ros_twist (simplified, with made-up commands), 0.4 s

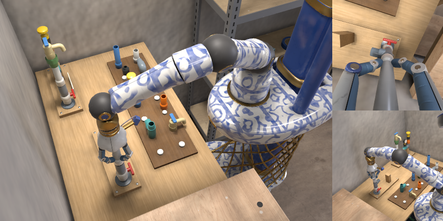R 607 81 181, -2 0 -100, 27 96 -1, 20, tips 0 -20 146, 15 8 146, -15 9 145. Base. Camera 681 648 1091, -25 -58 -78, -91 40 0

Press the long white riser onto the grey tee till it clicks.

twist: {linear: {x: -0.004, y: 0.002, z: -0.011}, angular: {x: 0.00, y: 0.00, z: 0.00}}
gripper: {position: 0.004}
thumb: {thumb_x: 0.000, thumb_y: 0.033, thumb_z: -0.020}
index: {index_x: -0.037, index_y: -0.018, index_z: -0.030}
middle: {middle_x: 0.037, middle_y: -0.023, middle_z: -0.030}
cmd_vel: {linear: {x: 0.000, y: 0.000}, angular: {z: 0.000}}
